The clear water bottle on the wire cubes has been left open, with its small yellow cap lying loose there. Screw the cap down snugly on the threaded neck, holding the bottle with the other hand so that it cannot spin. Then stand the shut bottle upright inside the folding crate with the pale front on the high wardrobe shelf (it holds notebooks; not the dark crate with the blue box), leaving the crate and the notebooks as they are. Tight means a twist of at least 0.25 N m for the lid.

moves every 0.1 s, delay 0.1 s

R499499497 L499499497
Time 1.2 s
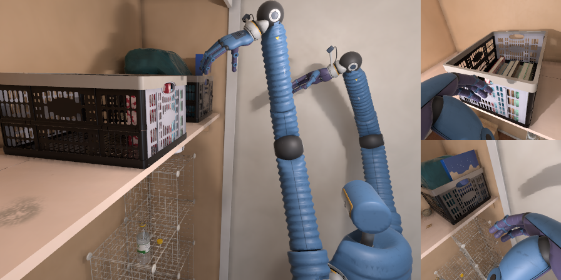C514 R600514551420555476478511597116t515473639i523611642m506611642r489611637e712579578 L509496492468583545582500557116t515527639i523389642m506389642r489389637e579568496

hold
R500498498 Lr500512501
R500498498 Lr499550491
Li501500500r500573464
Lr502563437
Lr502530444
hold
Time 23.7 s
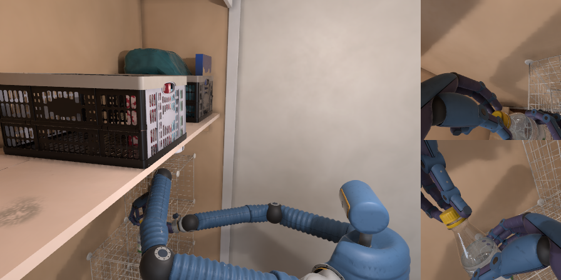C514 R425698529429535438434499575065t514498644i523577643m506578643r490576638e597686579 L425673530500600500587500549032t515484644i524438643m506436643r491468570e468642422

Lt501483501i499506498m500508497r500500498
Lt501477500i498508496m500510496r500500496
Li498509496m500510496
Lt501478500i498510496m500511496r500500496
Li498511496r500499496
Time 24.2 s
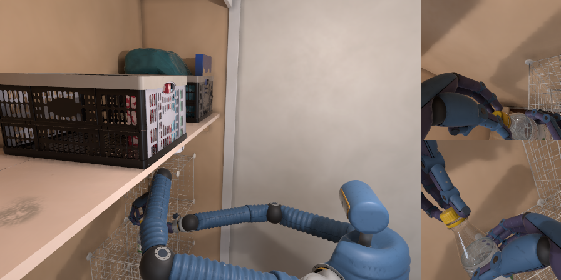C514 R425698529429534438434499575066t515496643i523577643m506578643r490576638e597686579 L425673530500600500587500549028t515481645i524439642m506437642r491468567e468642422

Lt501478500m499512495
Lt501476500i498512496m499513495r500499497
L502499499500501500500t501475499r500499497
L502499499500516500500t501472499i497514495m500514494r500499497
L502499499500535500500t501470498i497515494m500515493r500499497
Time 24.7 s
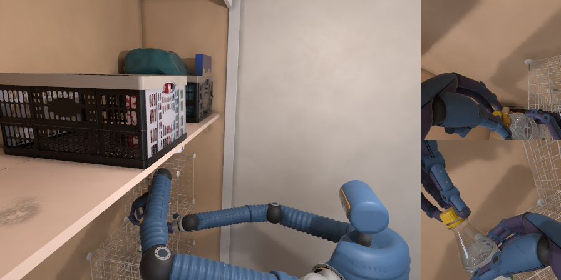C514 R425698529429534438434499575066t515496643i523577643m506578643r490576638e597686579 L425673530500600500588500548027t515480645i524439642m506437642r491467562e468642422

L502499497501546500500r500499497e500516463
R502500499 L502499497501549500500r499498498
L502499498501549500500
L502499499501550500500
Rm500493498r499495499 L501499498501550500500e502520472
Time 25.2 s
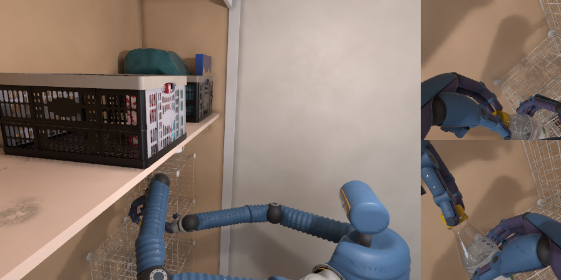C514 R425698529429535438434499575066t515496643i523577643m506578643r490576638e597686579 L425673529501600499597499475026t514479645i524439642m506437642r491465558e468650405

R502500500 L501499498501549500500
L501499498502549500500
L501499498502550500500e500510493
L500499498501550500500
L500499499501549500500
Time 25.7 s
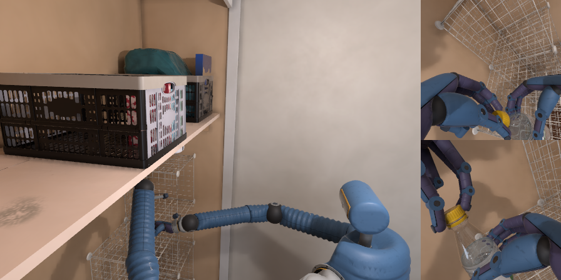C514 R425698529429535438434499575066t515496643i523577643m506578643r489577638e597686579 L425673529500600499541499409026t514479645i524439642m506437642r490464558e468657396

L500500500501549499500
L500500499501548499500e494498528
L500499500501534499500
L501499500500516500500t494472498
hold
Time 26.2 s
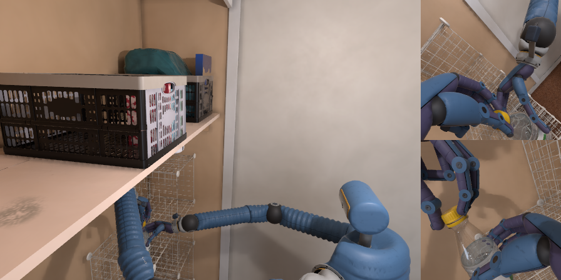C514 R425698529429535439434499575066t516496643i523577643m506578643r489576638e597686579 L424673529500600501464501407025t521478646i524439642m505437642r490464558e466657405

R502500499 Lt491473497
L502499499
L502499499500504499500t489473497
L502499499500511499500
L501499500500515500500
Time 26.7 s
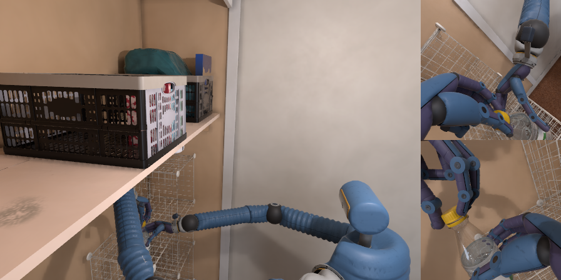C514 R425698529429535439435498576066t516496643i523577643m506578643r489576638e597686579 L424673529500600501459501409025t519478646i523439642m505437642r490464558e466657406

R503500500t499521504i499485497r501495499
Lt490473497i498515495
hold
R502500499
Rt498517502i499487497m500494499r500496500 Lt494478498i498513496m501513495
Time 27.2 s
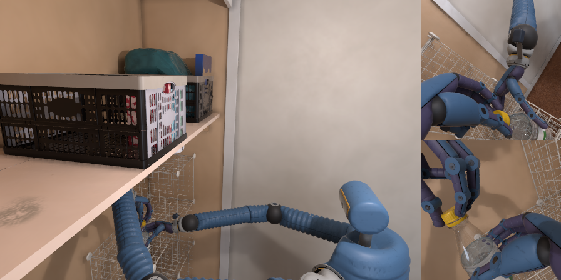C514 R425698530429535439435499576064t516498644i523577643m506578643r490576638e597686579 L424673528500600501449501414025t517478646i524438642m505437642r490464558e466657409

Rt499507501i500495499m500498500r500498500 L502499500500500500500t497491500i499505499m501506498
Rt500500501i500501500m500501500r500501500 L503500500500497500500t501500500i500499500m500500499
Rt500499502 L503499500499492500500m500499500
Rt500501501i500501500m500501500r500501500 L502498500499486500500t500500501i500499500
Rt500499499m500501500r500501500 L502498500500474500500t499500500i500499500m500499500
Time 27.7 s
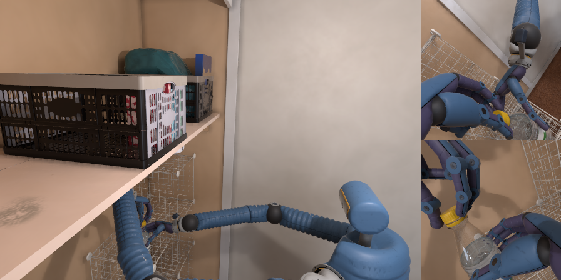C514 R425698530429535439435499576067t516497645i523579643m506579643r490577638e597686579 L424673529500600500455500411029t518480645i524437643m505435642r490464558e466657407

R503498499t500497498i500502500m500502500r500503500 L503498499500461500500t499501500i500498500m500498500e505502475
R509497504t500497499i499507499m500507499r500507500 L504498499500453500500t499506499i500492499m500494499r500501502
R517495511t500489498i499514499m500513499r500513499 L504497500500451501500t499512498i499488499m501491499r500502506
R525494521t500482496i500517499m500517499r500516500 L504497502501451501500t498517497i499486499m501489499r501502506
R531493526t499485497r500515499 L504497503501452501500t499515497i500489500m501490500r501501507e502495496
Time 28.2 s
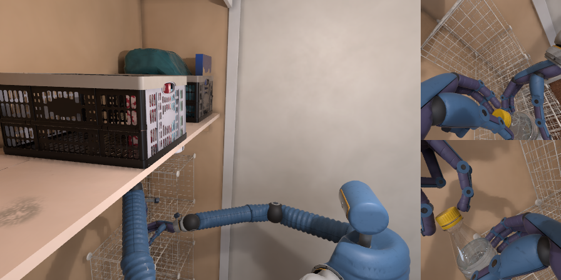C514 R428698532429535438434499575080t516492644i523587642m506587642r490585638e600686582 L424673528501600499522499402042t516487645i524429642m505429642r491465560e468657397

R536492531t499492498 L503498502500452501500t499511498i500491500m500490500r501502506e500491506
R538492533500500499500t500499500 L503497501499451501500t500508499i501492501m500491501r500502506
R540492536t500501500 L502498500499451500500t500505499e498485521
R541491537501500499500t500502500 L501498500499451500500
R541491537501500499500t500503500 L501497501499451501500m500499500
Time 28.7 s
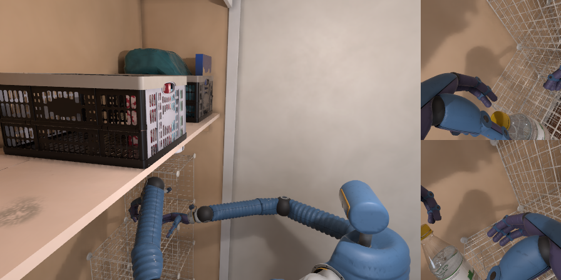C514 R446695548429535439435500576106t515478641i523599642m506599642r490600637e617684598 L425673529501600501589499455075t515504642i524414643m506414642r491469570e468652400

R540492536501500499500e535483524 L501498501499451501500e498481539
R535493532501500499500t500502500 L501498501499451500500
R529493525501500499500t500502500 L501497500498452500500e501480543
R518495514t500502500 L501497500498467500500
L502497499498486500500
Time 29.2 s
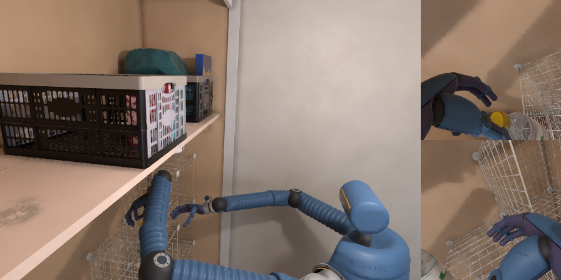C514 R464692566429537440435499576101t515483641i523599642m506599642r490600637e637678611 L425673530501600502591499541077t515504642i524413643m506413642r491469570e468643418

hold
L502498499
R502498499 L502498500
hold
hold
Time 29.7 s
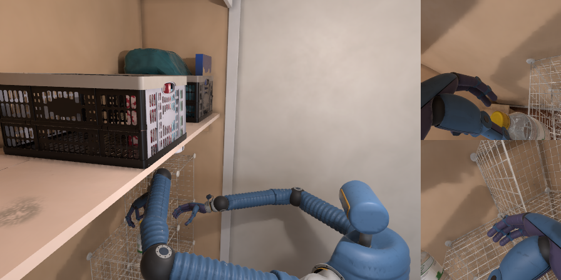C514 R466691567429538440435500576100t515484641i523599642m506599642r490600637e638677612 L424673530501600500586499551077t515504642i524413643m506413642r491469570e468641422

R503498500
hold
hold
hold
hold
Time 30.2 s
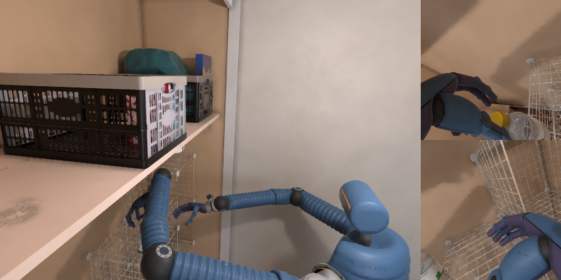C514 R466691567429538440435500576100t515484641i523599642m506599642r490600637e639677612 L425673530501600500586499552077t515504642i524413643m506413642r491469570e468641422

hold
L503498499504500503500t500497501i500503500m500503500
L504499498509500506500t500495501i500505500m500505500e499506485
L504500496513500508500m500505500e499510477
L504500495515500509500t500496501i500505500m500505500e499514474
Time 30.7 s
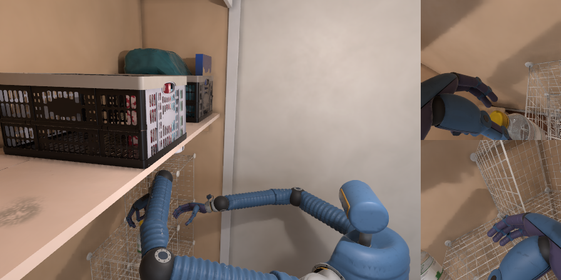C514 R466691567429538440435500576100t515484641i523599642m506599642r490600637e639677612 L425674530495600508586500551070t515501643i524416643m506417643r491469570e468642418

R502499499 L504501495516500510500t500496501i500506500m500505500e499519472
L504501496517500510500t500496501m500506500e500519472
L504502496517500510500i500506499m500506499
L504502496516500510500t500497500i500506500m500506500
L504502496516500509500t500497500i500506500m500505500
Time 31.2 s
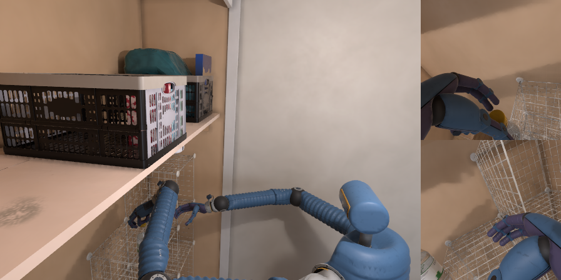C514 R466692567429538440435500576100t515484641i523599642m506599642r490600637e639677612 L425675529478590537586500551056t515496644i524425642m506425642r491469570e468651403

L504502496516500509500t500497500i500505500m500505500
L504502496517500510500t500496500i500506500m500505500
L504503497516500510500t500496500i500506500m500505500
L504503497514500508500t500495500i500506500m500505500
L503502497511500507500t499501500i500506500m500505500
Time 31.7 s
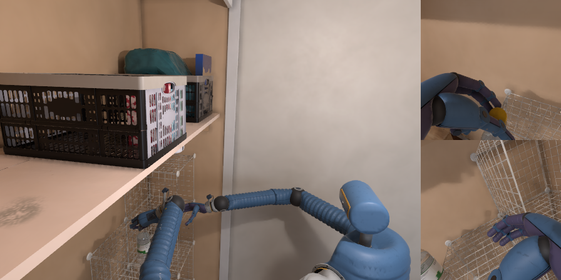C514 R466691567429538440435500576100t515484641i523599642m506599642r490600637e639677612 L425676529464571560586500552042t516490644i524434642m506433642r491469570e469661390

L503500499507500504500i500506500m500505500
Li499501500m500505500
L502498500m500505500
Lt500499500i499503499m500501499
Lt500487501i499509497m500505497r500500498
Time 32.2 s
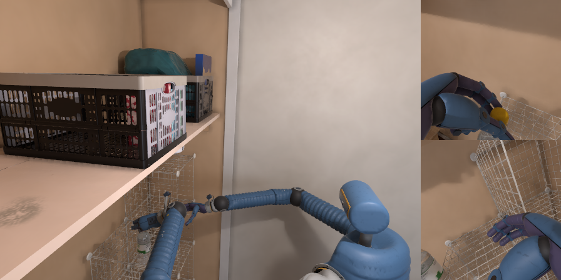C514 R466692567429538440435500576100t515484641i523599642m506599642r490600637e639677612 L425676529461564566586499552039t515492644i523437643m506439643r491469570e470665386

Lt501474502i498514496m500510495r500500496
Lt502466501i498516494m500514494
Lt503471501i497517494r500500496
Lt503473499i497520492m499518492r500499496
Lt504476499i496521492
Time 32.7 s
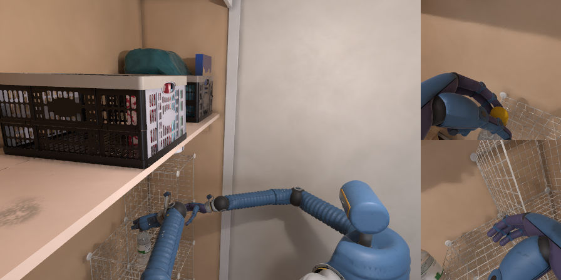C514 R466691567429538440435500576100t515484641i523599642m506599642r490600637e639677612 L425676529461564566586500552027t513481646i524439643m507439642r491468565e470665386

Lr500499497
Lr500499497
hold
L502494500r500499497
L503486500
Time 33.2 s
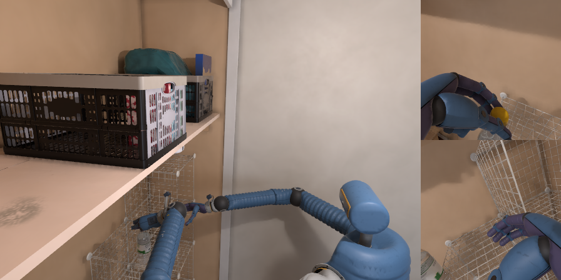C514 R466692567429538440435500576100t515484641i523599642m506599642r490600637e639677612 L425676529460564566586500552027t513481646i524439643m506439642r491467561e470665386

L508475498501501500500t505477499m499517493r500498498e501493500
L515466495502501501500
L523459491503502502500t503476498m500513494
L530457489504502502500
L536457488505503502500
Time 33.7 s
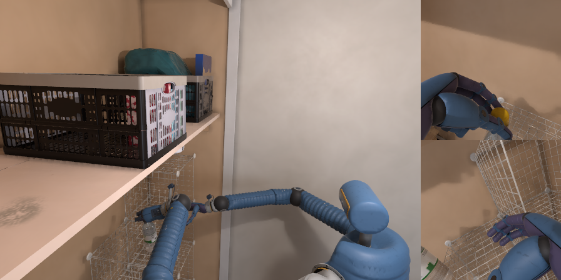C514 R466691567429538440435500576100t515484641i523599642m506599642r490600637e639677612 L432662527461562568587500550026t515482646i524439644m506443642r491465558e471662384

L539460487505503502500
L540461486505503502500
L541463485505504503500
L542463485505504503500e504498490
L543464485505504502500m500512495e504496491
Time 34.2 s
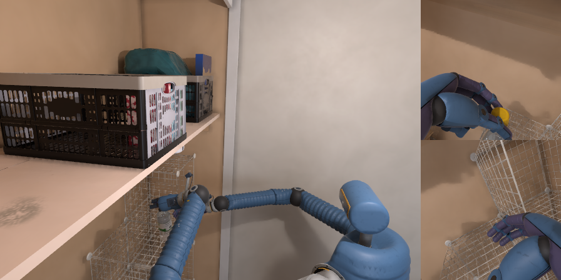C514 R466692567429538440435500576100t515484641i523599642m506599642r490600637e639677612 L451642520462553576589500545027t515482645i524439644m506442642r491465558e473662380

L543464485505504502500e503497493
L543465485505504502500e503496493
L541463484505504502500
L541462484505504502500
L540463484505504502500
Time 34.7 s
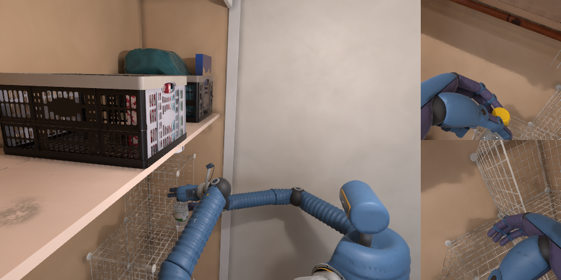C514 R466691567429537440435500576100t515484641i523599642m506599642r490600637e639677612 L473624512466545582592500538027t515483645i524439644m506442642r491465558e475658377

L539461484505504502500
L537460484505504501500
L536458483505505501500
L534457484504505501500i497521490m499511496
L531455483504504501500e504484499
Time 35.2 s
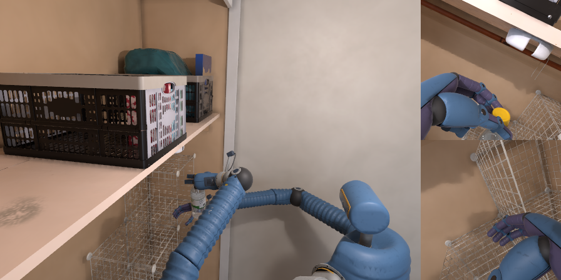C514 R466692567429537440435500576100t515484641i523599642m506599642r490600637e639677612 L492604504471537588595500531027t515483645i524439644m506442642r491465558e476651378

L528453484505504501500e505483499
L526450484505505502500e505484500
L522449486505505502500e504484502
L518448486505504501500e504483504
L514446487505504501500e504484503
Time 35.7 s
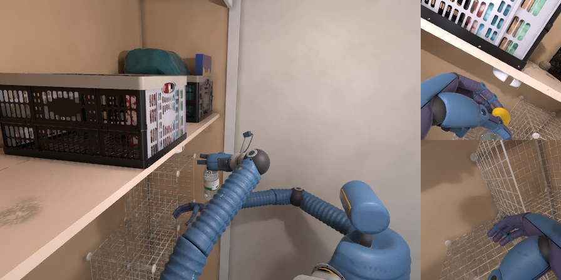C514 R466691567429538440435500576100t515484641i523599642m506599642r490600637e639677612 L505579496477530593597500524027t515483645i525439644m505442642r491465558e478639380

L510446488505505501500e504486503
L506445489505505501500e504486504
L503444489505504501500t504475500i496521490m500510497e502486509
L501444490506504501500e500488514
L498445491506504501500
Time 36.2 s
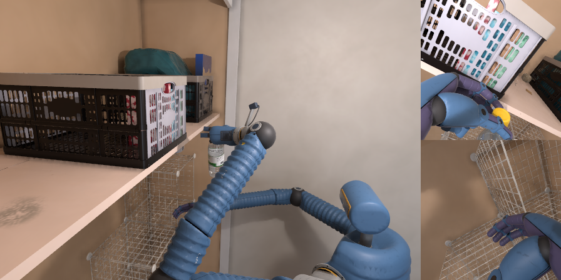C514 R466691567429538440435500576100t515484641i523599642m506599642r490600637e638677612 L508551490485523596599499516027t515483645i525439644m505442642r491465558e481628384

L497445492505504501500
L496444491505503501500
L495444491506503501500e506482508
L494444490506503501500e507482507
L494444490505502501500e508480509
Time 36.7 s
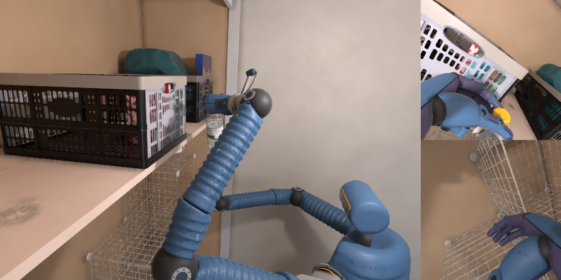C514 R466692567429538440435500576100t515484641i523599642m506599642r490600637e638677612 L505522486492515598600500508027t516483645i524440644m505442642r491465558e484617391

L493446490505502500500
L494445490t502475500m500509498e507480521
L494445490504501501500e509478523
L494445489504500501500e513476518
L495445486e519473512
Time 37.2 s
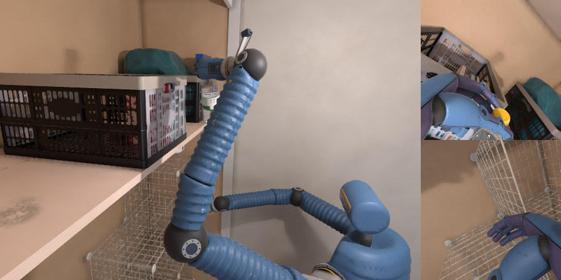C514 R466692567429538440435500576100t515484641i523599642m506599642r490600637e638677612 L500494481495510599600500505027t516483646i524440643m506441643r491465558e490603400

L497445483503498500500e523470511
L499446482e527468511
L500449483502497500500
L500455483501495501500e527472514
L500463485501495501500e522477515
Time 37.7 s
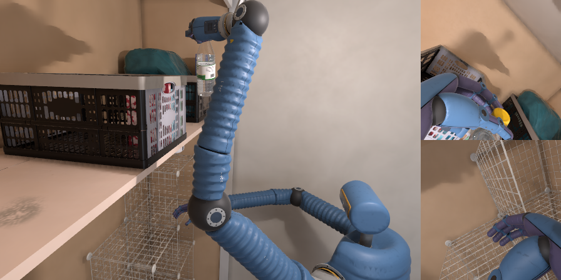C514 R466691567429538440435500576100t515484641i523599642m506599642r490600637e639677612 L497468473493509599600499507028t515483646i524440643m506441643r491465558e505585407

L500473489501495500500
L500483493
L501491496501498500500
hold
hold
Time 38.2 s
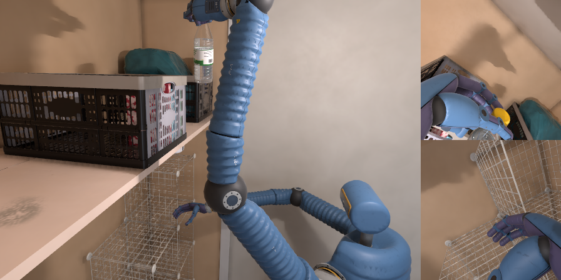C514 R466692567429538440435500576100t515484641i523599642m506599642r490600637e638677611 L495458468488509599599499512028t515483646i524440643m506441643r491465558e515575411

hold
hold
hold
L505497499
L505497499
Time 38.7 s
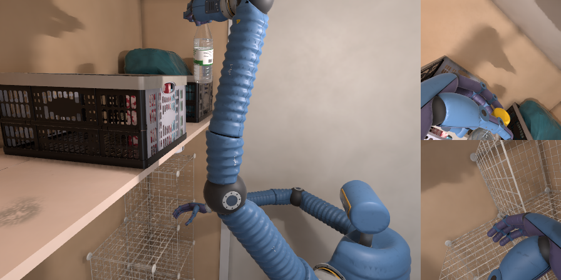C514 R466692567429538440435500576100t515484641i523599642m506599642r490600637e638677612 L495458469487509599599500513028t515483646i524440643m506441643r491465558e515575411

hold
hold
L498489501502497500500
L492479502502494501500
L485469503502490501500
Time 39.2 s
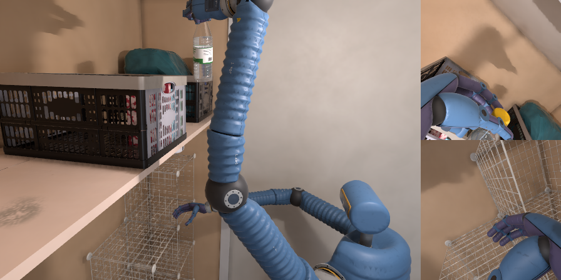C514 R466692567429538440435500576100t515484641i523599642m506599642r490600637e638677612 L494456469485508599599499515028t516483646i524440643m506441643r491465558e516574412

L478465501503487501500e533477522
L471470495503485501500e532479521
L465478490502484501500t501475499e528483517
L460488482501484500500e518490510
L460496477501484500500e506496504
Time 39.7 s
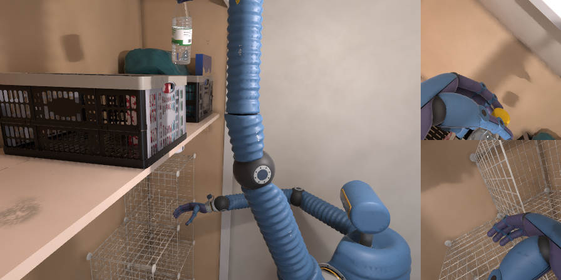C514 R466691568429537440435500576100t515484641i523599642m506599642r490600637e638677612 L477443467463506593593500537028t515483645i524440643m506441643r491465558e534563421

L460505475500486500500
L461510476499487500500
L463514479498489499500
L466517483498491498500
L468521486497492497500t505475500i496520491
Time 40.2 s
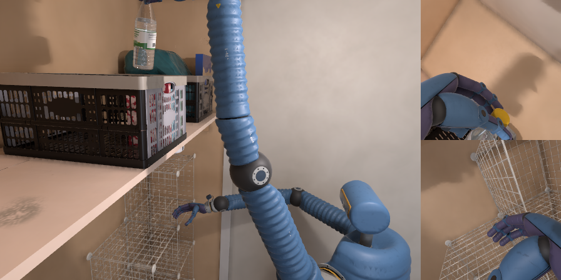C514 R466692567429538440435500576100t515484641i523599642m506599642r490600637e638677611 L454449455444510582582499557028t513484645i524440643m506441643r491465558e533563420

L469524489495494496500
L471529495493496495500
L474533500491499493500
L478536505489501492500e478515496
L482537508488503491500e481514497
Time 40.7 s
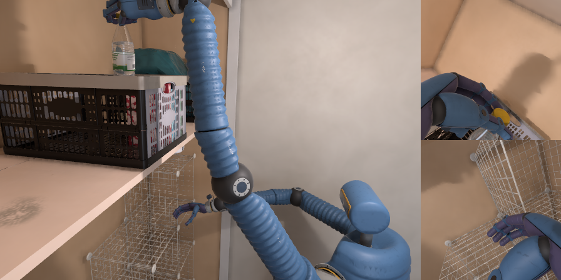C514 R466692567429538440435500576100t515484641i523599642m506599642r490600637e638677612 L437466452439525575578499563028t515483645i523440643m506441643r491465558e520571417

L486539508488503490500e480515499
L489540509488504490500e480516500
L491541509487504490500e478519499
L492541508488504491500e476521497
L495538506490503492500e475523494
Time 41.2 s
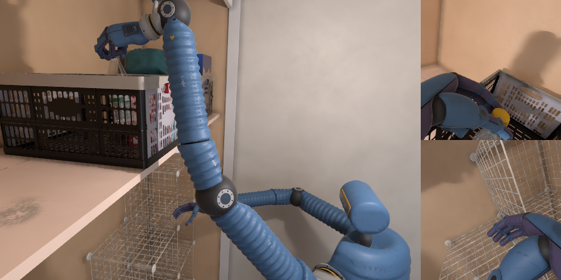C514 R466692567429538440435500576100t515484641i523599642m506599642r490600637e639677612 L429490457450552570581500558028t515483645i523440643m506442643r491465558e510579415

L497536504491502493500e477524493
L500530502493502495500e480521492
L501524501495502496500
L502518501497501497500
L504512501498500498500
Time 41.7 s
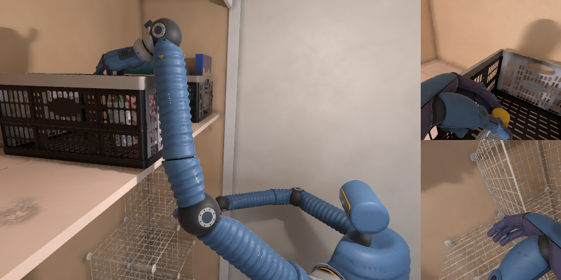C514 R466692567429538440435500576100t515484641i523599642m506599642r490600637e639677612 L427509458457564564583499556027t514483646i523440643m506442644r491465558e498590410

L503508500
L503505499499501499500
L503502499
hold
hold
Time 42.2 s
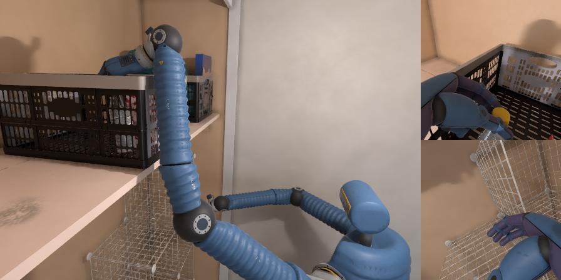C514 R466691567429537440435500576100t515484641i523599642m506599642r490600637e639677612 L428513459458566563583500555027t516483646i523440643m506442644r491465558e495594408

Lt502476499
hold
L503500499499500499500
L507500498498502499500
L511499497498503498500
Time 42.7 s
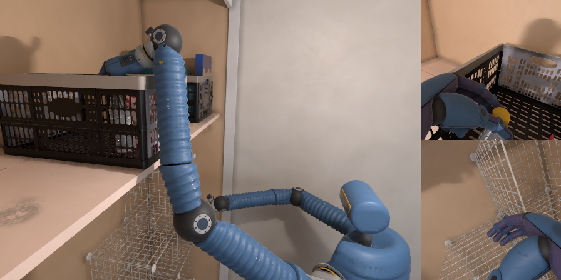C514 R466692567429538440435500576100t515484641i523599642m506599642r490600637e638677612 L428513458459566562583500555027t515483645i523440643m506442644r491465558e495594409

L514499496498504497500
L514500497498504497500
L513500497498504498500
L510499498498503498500m500511494
L506499499
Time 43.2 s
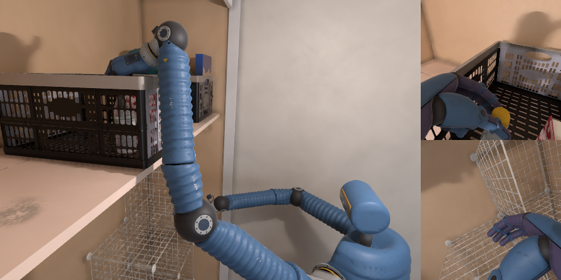C514 R466692567429538440435500576100t515484641i523599642m506599642r490600637e638677612 L434513457464569563587500549027t512482645i524440643m506441644r491465558e496594408

hold
Lt508477500m500511495
hold
L502500499t506483501i497516494m500508497
Lt501494500i499506498m499503499
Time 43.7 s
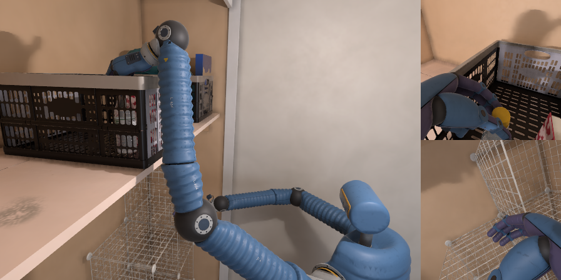C514 R466692567429538440435500576100t515484641i523599642m506599642r490600637e639677612 L435513457465570562587500549027t513482645i524440643m507441644r491465558e496594408

Lt499500500i500499500m499500500
Lt499501499m499499500
Lt500501500i499500500
Li499500500m500499500
Lt500502500i499498499m500497499
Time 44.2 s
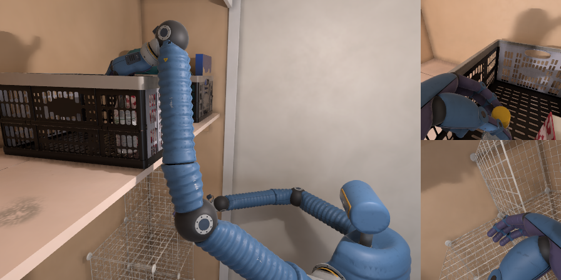C514 R466692567429538440435500576100t515484641i523599642m506599642r490600637e638677612 L435513457466570562587500549033t512486645i524437644m506439644r491465558e496594408

Lt501506500i500492499m500492499r500502503
Lt502512498i500486498m500487498r500503507
Lt503516497i500486499m500486499r500504508
Lt503517496i500489499m500488499r500501507
Li500494500m500492500r500501505
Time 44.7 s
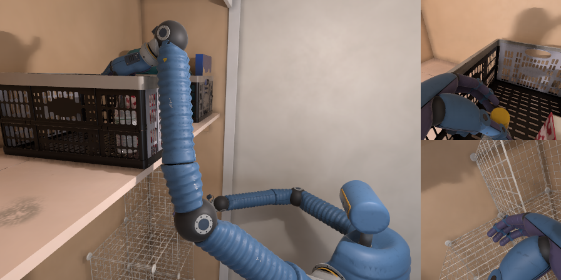C514 R466692567429538440435500576100t515484641i523599642m506599642r490600637e639677612 L435513457466570562587499549061t514500643i524423642m506424642r491468566e496594408

Lt501502500r500500504
Lt500497501
Lt500495501
Lt499496501
L503497499t500497500
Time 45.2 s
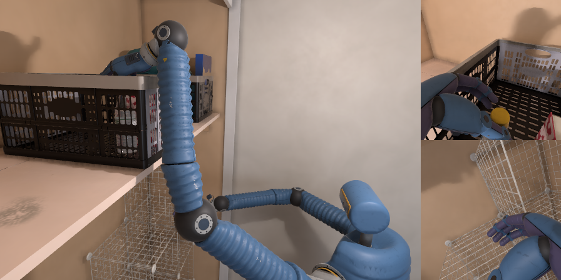C514 R466692567429538440435500576100t515484641i523599642m506599642r490600637e639677612 L435513457466570562587499549069t515503642i524418642m506418642r491469570e496594408

L504492498t500497500
L506485496501500501500t500498500
L509476493503499503500e511488502
L511470490505499504500e515485502
L514464487507499504500e518481504
